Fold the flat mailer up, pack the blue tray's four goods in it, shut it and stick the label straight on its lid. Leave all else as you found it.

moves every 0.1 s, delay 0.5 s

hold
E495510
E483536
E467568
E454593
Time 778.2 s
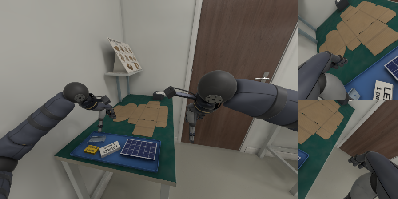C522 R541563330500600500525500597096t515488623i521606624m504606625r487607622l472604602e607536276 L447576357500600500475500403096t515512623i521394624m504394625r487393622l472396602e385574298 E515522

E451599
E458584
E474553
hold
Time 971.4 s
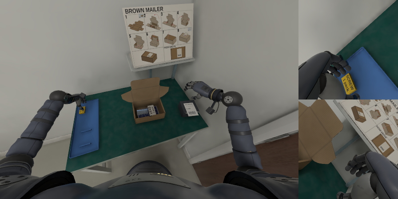C552 R564618354484587546436455563050t515514625i521579626m504579625r488580622l472582609e599621248 L376652355499600493526494404054t515488624i521419625m504419625r488418622l473417609e384604254 E500552

hold
hold
hold
hold
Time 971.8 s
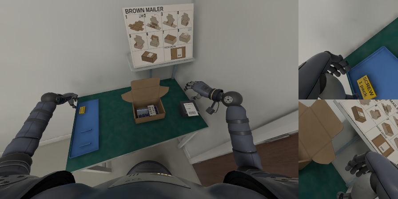C552 R564618354484587546436455563050t515514625i521579626m504579625r488580622l472582609e599621248 L363653358497600502530503405054t515488624i521419625m504419625r488418622l473417609e383603255 E500552

hold
L500507499t500508500i500492500m500491500r500492500l500494500
L500514499500501499500t500514500i500485500m500485500r500485500l500489498
L500517500
L499516500501501499500t500508500l500493497
L499515500
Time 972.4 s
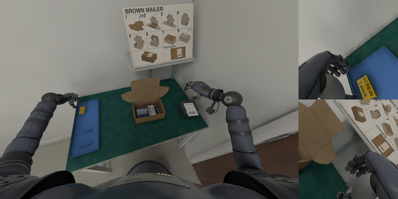C552 R564618354484587546436455563050t515514625i521579626m504579625r488580622l472582609e599621248 L363653358496600502530503405054t515488624i521419625m504419625r488418622l473417609e383603255 E500552

L499515500
L499515500500501499500l499497499
L500516500
L500518500
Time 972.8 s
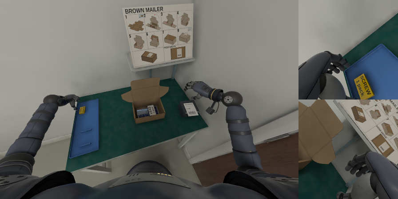C552 R564618354484587546436455563050t515514625i521579626m504579625r488580622l472582609e599621249 L363658358497600502529503404078t515499624i521406625m504407625r488406622l473407608e384604255 E500552

L500520500
L500519499
L500517500
L500510500
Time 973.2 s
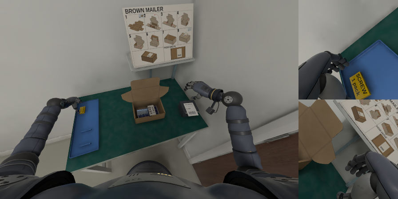C552 R564618354484587546436455563050t515514625i521579626m504579625r488580622l472582609e599621249 L363664358499600503528503404083t515502624i521404625m504405625r488404622l473406607e386606256 E500552

hold
hold
hold
hold
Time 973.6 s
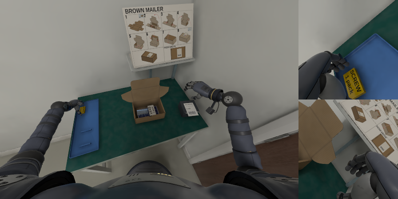C552 R564618354484587546436455563050t515514625i521579626m504579625r488580622l472582609e599621248 L363673358499600503528503404083t515502624i521404625m504405625r488404622l472403606e389608258 E500552

L499500500
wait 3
Lt500494500i500506500m500506500r500505500l500504502
hold
Lt500494500i500506500r500505500l500504502
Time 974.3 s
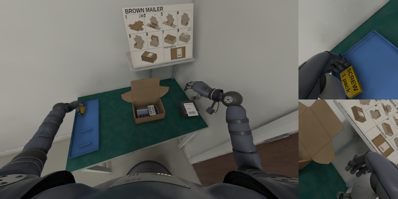C552 R564618354484587546436455563050t515514625i521579626m504579625r488580622l472582609e599621248 L363675358499600503528503404083t515502624i521404625m504405625r488404622l472403606e390608259 E500552

Lt500494500i500506500m500505500r500505500l500504501
Lt500494500i500506500m500505500r500505500l500504501
Lt500494500i500506500m500505500r500505500l500506501
Lt500494500i500506500m500505500r500505500l500502500
Lt500499500i500501500m500505500r500505500l499500499
Lt500498500i500501500m500500501r500507500l499500498
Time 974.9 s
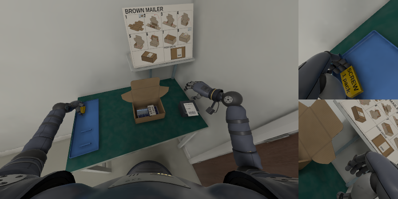C552 R564618354484587546436455563050t515514625i521579626m504579625r488580622l472582609e599621249 L362675358499600503528503404072t515497624i521410625m504410625r488408622l472407608e390608259 E500552

Lt500492500i500503500m501500500l499502498
Lt500485500i500506500m500501500
Lt500483499i500508500m500504499
hold
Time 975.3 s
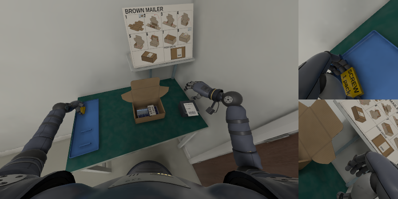C552 R564618354484587546436455563050t515514625i521579626m504579625r488580622l472582609e599621249 L363675358499600503528503404063t515493624i521416625m504415625r488414622l474417611e390608259 E500552

Lt501485499i499510499m500506499r500502500l500501500
hold
hold
L500497500
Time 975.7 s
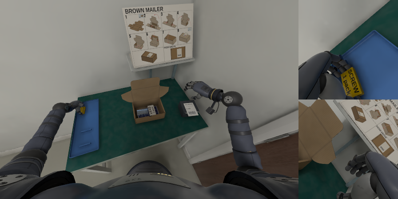C552 R564618354484587546436455563050t515514625i521579626m504579625r488580622l472582609e599621249 L362675358499600503528503404061t515492624i521416625m504415625r488420622l473419609e390608259 E500552

L500492500
L500485500501500500500
L501479500
L505471498500503500500
L512467496500507500500
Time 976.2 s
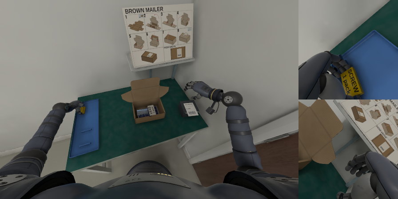C552 R564618354484587546436455563050t515514625i521579626m504579625r488580622l472582609e599621249 L363675358499600503528503404060t515491624i521417625m504416625r487421622l473420609e390608259 E500552

L524467493499512499500
L535472490498515498500
L542476488497517499500
L546480486497518499500
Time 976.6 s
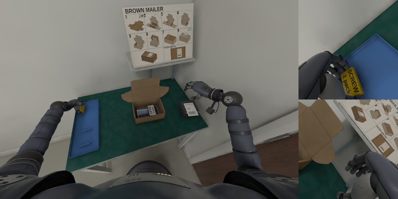C552 R564618354484587546436455563050t515514625i521579626m504579625r488580622l472582609e599621248 L363669358499600504528504404060t515491624i521417625m504416625r487421622l473420609e388607257 E500552

L547486484498519499500
L548493483498519500500
L548497482498519500500
L548499482498519500500
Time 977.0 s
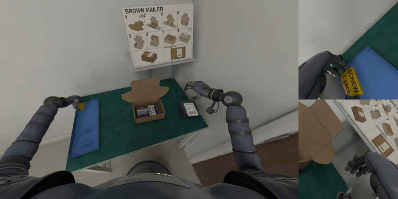C552 R564618354484587546436455563050t515514625i521579626m504579625r488580622l472582609e599621249 L372656355500600503513503401060t515491624i521417625m504416625r487422622l473420609e382603251 E500552

L547499484499519500500
L546499484499519499500
L546499484499519499500
L547499484500519499500
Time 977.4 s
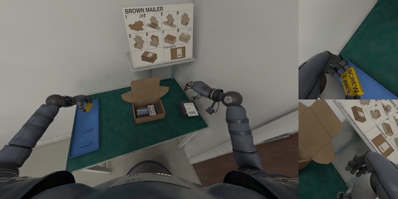C552 R564618354484587546436455563050t515514625i521579626m504579625r488580622l472582609e599621249 L392649349500600499485499401060t515491624i521417625m504416625r487422622l473420609e379600246 E500552

L547499485500518499500
L547499487500517498500
L548499490500517498500
L548500492501516498500
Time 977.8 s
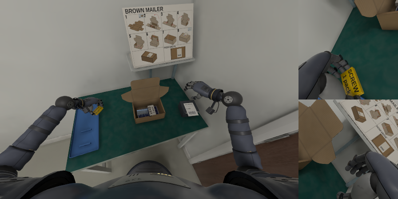C552 R564618354484587546436455563050t515514625i521579626m504579625r488580622l472582609e599621249 L412649341499600498458498409060t515491624i521417625m504416625r487422622l473420609e379601245 E500552

L547500497501514498500
L546500501501513498500
L544500506502512498500
L542500509502511498500
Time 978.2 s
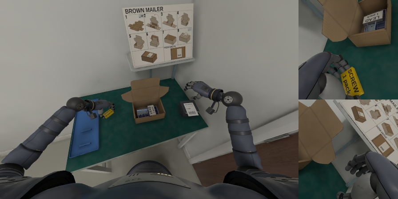C552 R564618354484587546436455563050t515514625i521579626m504579625r488580622l472582609e599621249 L433648335500600498435498424060t515491624i521417625m504416625r487422622l473420609e382603248 E500552

L542500511501509498500t500485499
L542500512501508499500
L542500512501509500500
L543500512500509500500
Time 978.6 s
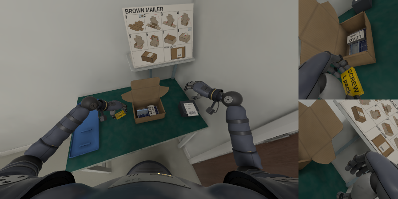C552 R564618354484587546436455563050t515514625i521579626m504579625r488580622l472582609e599621249 L454648334502600499420501440060t515491624i521417625m504416625r487422622l473420609e389609255 E500552

L543500511500508500500
L541500511501508500500
L539500511501508500500
L538501510501507500500
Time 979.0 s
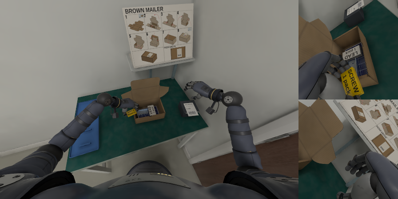C552 R564618354484587546436456563050t515514625i521579626m504579625r488580622l472582609e599621248 L472649338504600501412504453060t515491624i521417625m504416625r487422622l473420609e401614266 E500552

L535502508501507500500
L530502507501507499500
L518501504
L506500501
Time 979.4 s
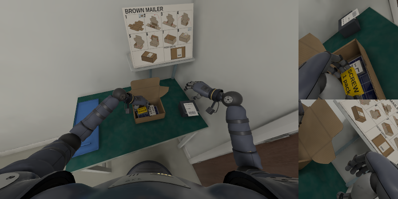C552 R564618354484587546436456563050t515514625i521579626m504579625r488580622l472582609e599621248 L490649343503600500406503465060t515491624i521417625m504416625r487422622l473420609e414615278 E500552

hold
hold
hold
hold
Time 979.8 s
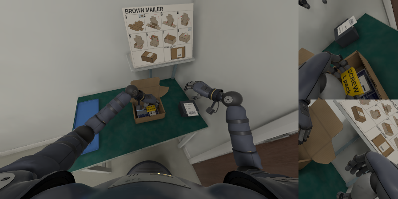C552 R564618354484587546436455563050t515514625i521579626m504579625r488580622l472582609e599621248 L505649347504600501403504476060t515491624i521417625m504416625r487422622l473420609e427614286 E500552

L497505512
L495511522500500501500
L496519519
L498527510
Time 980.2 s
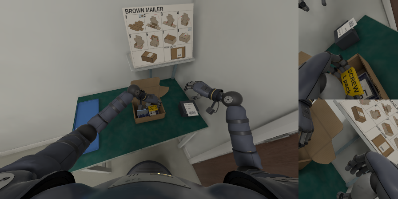C552 R564618354484587546436455563050t515514625i521579626m504579625r488580622l472582609e599621249 L507650348504600501403504477060t515491624i521417625m504416625r487422622l473420609e428614287 E500552

L499531503
L499530500
L500524499
L500516500
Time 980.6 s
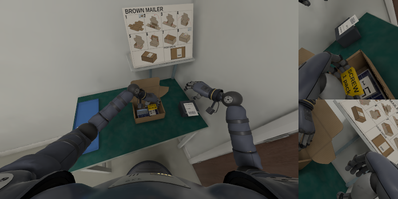C552 R564618354484587546436455563050t515514625i521579626m504579625r488580622l472582609e599621249 L506652352504600501403504477060t515491624i521417625m504416625r487422622l473420609e430612289 E500552

L500507500
hold
hold
hold
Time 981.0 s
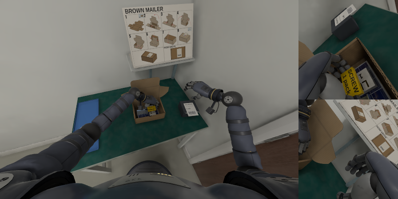C552 R564618354484587546436455563050t515514625i521579626m504579625r488580622l472582609e599621249 L505664355503600501403503477060t515491624i521417625m504416625r487422622l473420609e433614288 E500552

Lt500492500i500504500m500503500
Lt499500500i500500501m500500501
Lt500502500i500498500m500498500r500498500l500498500
Lt500503500i500497500m500497500r500497500l500497500
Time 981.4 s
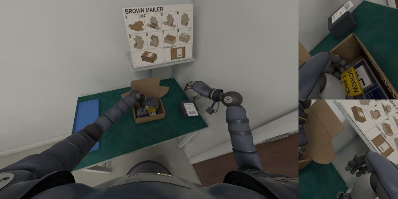C552 R564618354484587546436455563050t515514625i521579626m504579625r488580622l472582609e599621249 L506668355503600501403504477060t515491624i521417625m504416625r487422622l473420609e434614288 E500552

Lt500503500i500497499m500496499r500495500l500495500
L500500500t500507500i500492500m500493500r500487500l500490499
Lr500487500l500490499
Lt500504500
hold
Ll500498499
hold
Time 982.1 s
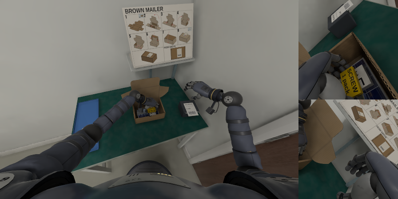C552 R564618354484587546436455563050t515514625i521579626m504579625r488580622l472582609e599621248 L505669355503600501403503477066t515494624i521414625m504413625r487419622l473417609e434614287 E500552

hold
hold
Ll499497499
L500497500
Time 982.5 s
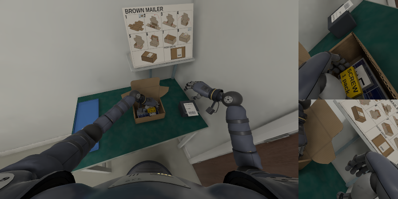C552 R564618354484587546436455563050t515514625i521579626m504579625r488580622l472582609e599621248 L506668355503600501403503477078t514500624i521407625m504407625r487406622l473407608e434614287 E500552

L500492500
L499478500498498497500
L498461501494494491500
L494455499491490488500
L488460494490489488500
L483470489489488490500
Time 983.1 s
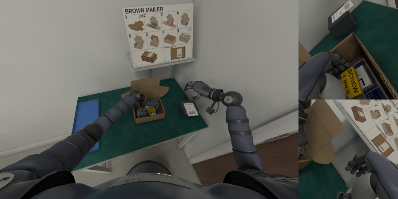C552 R564618354484587546436455563050t515514625i521579626m504579625r488580622l472582609e599621248 L506668355503600501403503477078t514500624i521407625m504407625r487406622l473406607e434614287 E500552

L481481487488488491500
L480489487488487492500
L479492488488487493500
R498501503503500503500 L478492489489486494500
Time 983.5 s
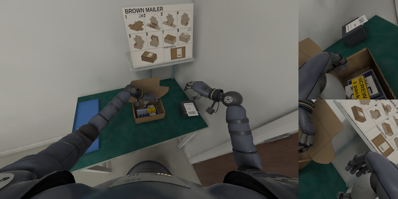C552 R564618354484587546436455563050t515514625i521579626m504579625r488580622l472582609e599621248 L504652354516598493407513466078t515500624i521407625m504407625r487406622l472405607e430614287 E500552

R493504509508499509500 L477492491489485495500
R490506512509499514500 L476492494489485495500
R491507511505499517500 L475491496490485495500
R492506510501498518500 L475491498491484496500
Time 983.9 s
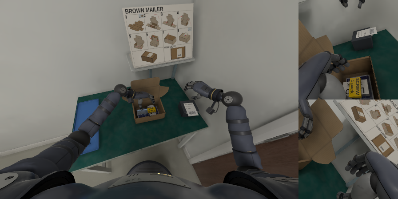C552 R564618354484587546436455563050t515514625i521579626m504579625r488580622l472582609e599621248 L497644348531593481417517446078t515500624i521407625m504407625r487406622l472405607e421616280 E500552

R492505510498498518500 L474491499491484497500
R492504511494498518500 L474491499492484497500e488501483
R490504512491497517500 L474491499492483497500e489501483
R489503513489497515500 L474491498492483498500e488500484
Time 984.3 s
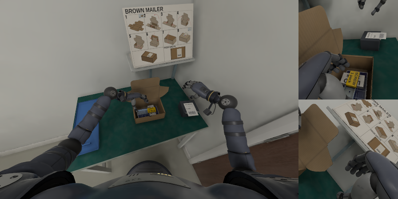C552 R561619358471579553444441557050t515514625i521579626m504579625r488580622l472582609e595624247 L487640345544586475433513427078t515500624i521407625m504407625r487406622l472405607e414618272 E500552

R488503514487498513500 L474491498492484498500
R488504515486499511500 L473491499491484498500
R490504515484499510500 L473491501490484499500
R491503516483499508500 L473491502490484500500
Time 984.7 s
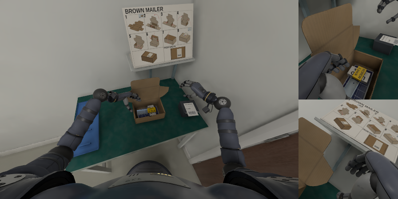C552 R556621362448571548460431560050t515514625i521579626m504579625r488580622l472582609e589626250 L476636344554581477454506412078t515500624i521407625m504407625r487406622l472405607e407619265 E500552

R492503516482500506500 L474491502489485501500
R492502516482501505500 L476491503490484502500
R493501516482501503500 L478492506492483503500
R494500516482502502500 L480494510496483504500
